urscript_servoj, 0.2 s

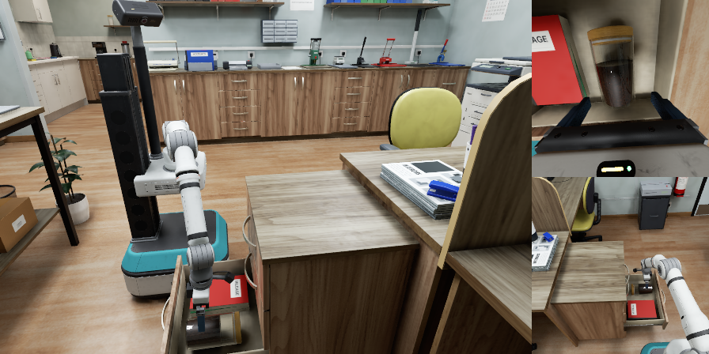R joints 79 75 63 -6 42 105, 167 -657 154, -7 0 -100, 0 -100 0, 110. Torso joints 216. Camera 271 -1392 955, 13 90 -41, 99 -15 -1
servoj([1.3866, 1.3163, 1.1070, -0.1008, 0.7353, 1.8311])
rq_move(0)
set_torso([0.216])

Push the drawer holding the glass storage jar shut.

servoj([1.4562, 1.1980, 1.2610, 0.0449, 0.6914, 1.6490])
rq_move(89)
